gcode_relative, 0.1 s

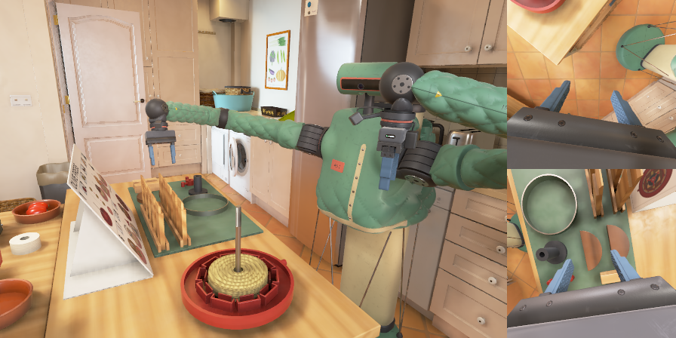R 687 -481 151, 7 33 -94, 99 -17 1, 69. L 492 337 263, 0 0 -100, -94 -34 0, 76. Base. Camera 1151 673 476, -60 -75 -28, -79 62 2

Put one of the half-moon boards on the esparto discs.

T1 G91 G1 X0.7 Y-2.0 Z-23.4 A0.4 B-0.2 C-0.2 S69.0
T2 G91 G1 X0.6 Y0.0 Z-0.2
